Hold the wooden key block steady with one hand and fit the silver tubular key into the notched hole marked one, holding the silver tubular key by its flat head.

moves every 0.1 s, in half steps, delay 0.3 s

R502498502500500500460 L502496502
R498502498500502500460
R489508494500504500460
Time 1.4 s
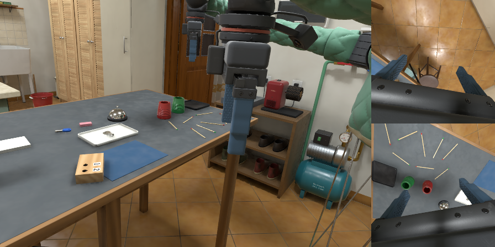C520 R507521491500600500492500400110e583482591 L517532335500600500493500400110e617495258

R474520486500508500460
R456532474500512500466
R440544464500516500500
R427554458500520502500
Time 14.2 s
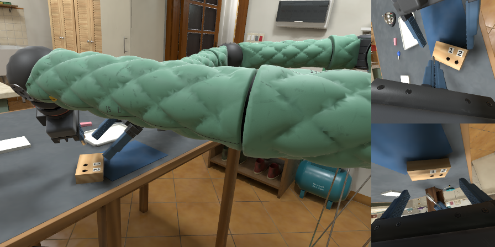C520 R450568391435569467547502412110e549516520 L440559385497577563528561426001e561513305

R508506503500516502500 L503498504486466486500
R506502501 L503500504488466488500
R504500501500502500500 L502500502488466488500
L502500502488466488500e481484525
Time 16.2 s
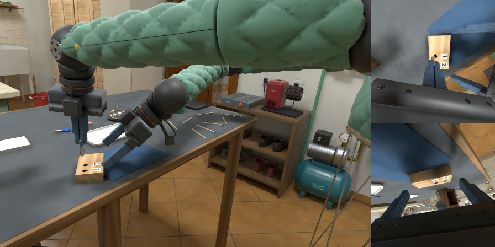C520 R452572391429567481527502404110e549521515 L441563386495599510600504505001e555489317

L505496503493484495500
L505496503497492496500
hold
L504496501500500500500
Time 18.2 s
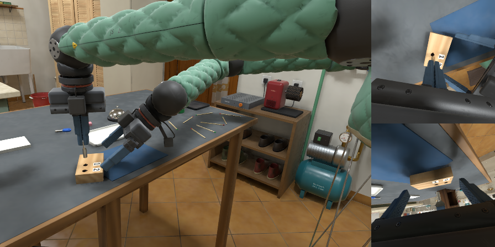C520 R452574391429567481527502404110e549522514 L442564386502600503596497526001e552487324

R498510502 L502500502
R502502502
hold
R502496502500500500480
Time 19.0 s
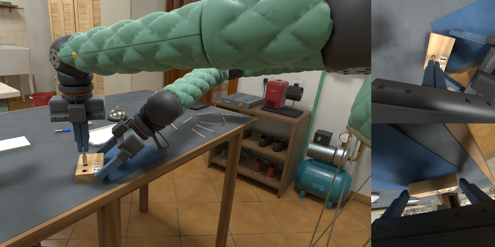C520 R448580391429568482526502404104e549524511 L442568386502600503596497526001e551489324

hold
L505496503
L505498503
L502500502
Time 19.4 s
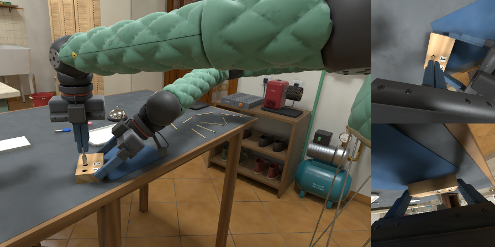C520 R448580391429568482526502404099e549524511 L442568386502600503596497526001e551489324

L502502502e484516529
L502504502e488514526
L505504503
L504502501
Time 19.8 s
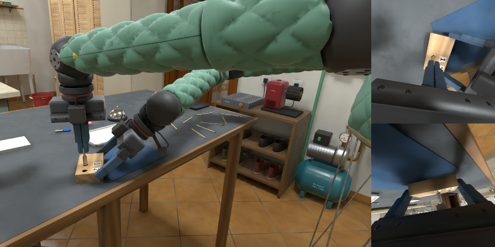C520 R448580391429568482526502404099e549524511 L442569386502600503596497526001e551490324

hold
hold
hold
L502498502
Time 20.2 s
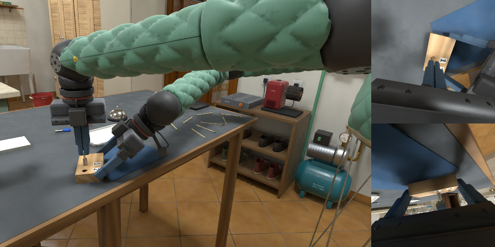C520 R448580391429568482526502404099e549524511 L442570386502600503596497526001e551489324

L502502502
L505508503
L505512503
L504512501
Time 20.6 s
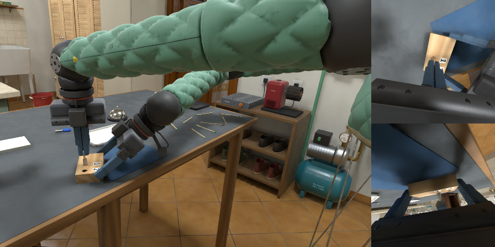C520 R448580391429568482526502404099e549524511 L442571386502600503596497526001e551489324

L502508502
hold
hold
L502500502500500500523
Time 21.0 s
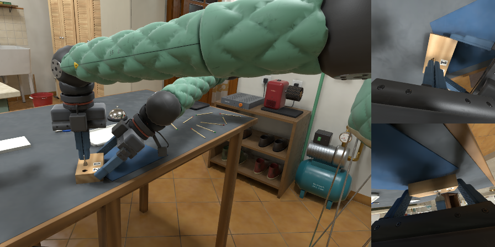C520 R448580391429568482526502404099e549524511 L442573386502600503596497526001e551491324

hold
hold
hold
R502496502500500500511 L504488501
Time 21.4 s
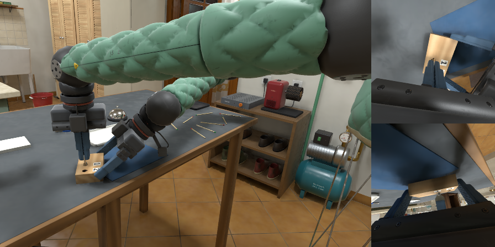C520 R448580391429568482526502404099e549524511 L442574386502600503596497526009e551491325

L504478501
R508490503 L502458502
R517476504 L502436502e489486524
R531456507 L504420501e493476521
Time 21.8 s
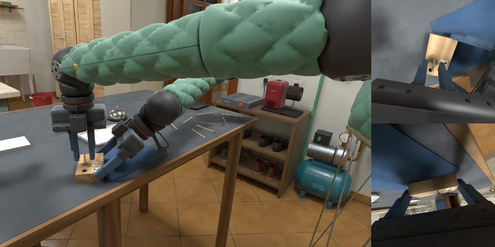C520 R448580391429568482526502404100e549524511 L442573386502600503596497526024e551491324

R546434511 L505414503
R549430515 L504426501
R538446511 L502448502
R521470507500500500500 L500474500
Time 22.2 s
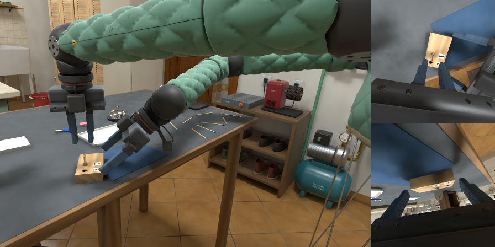C520 R452575391429568482526502404110e549522513 L442560386502600503596497526024e552485324

R508486501 L500488500
hold
hold
hold
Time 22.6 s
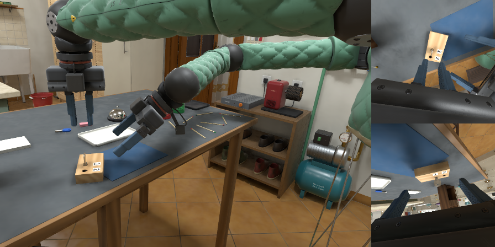C520 R459565393428567482526502404110e549517519 L442551386502600503596497526024e552481324

hold
hold
R503496504 L503496504
hold
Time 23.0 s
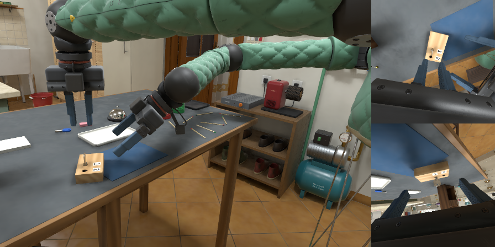C520 R459565393428567482526502404110e549517519 L442551386502600503596497526024e553481323

hold
R504496501
hold
hold
